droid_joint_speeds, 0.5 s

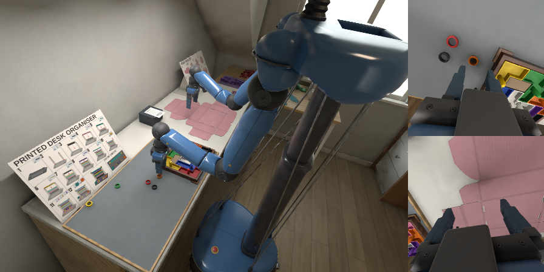R joints 16 23 86 0 -110 -16, 551 -351 139, 0 0 -100, 0 -100 0, 94. L joints -3 2 104 0 -107 13, 446 197 79, 0 -1 -100, 18 -98 0, 42. Torso joints 745. Base. Camera 51 830 869, 24 -75 -61, -91 -39 12

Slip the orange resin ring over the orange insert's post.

[0.00, 0.00, 0.00, 0.00, 0.00, 0.00, 0.00, 0.04, 0.00, -0.09, 0.00, 0.09, -0.04, 0.55, 0.000, 0.000, 0.000, 0.000]
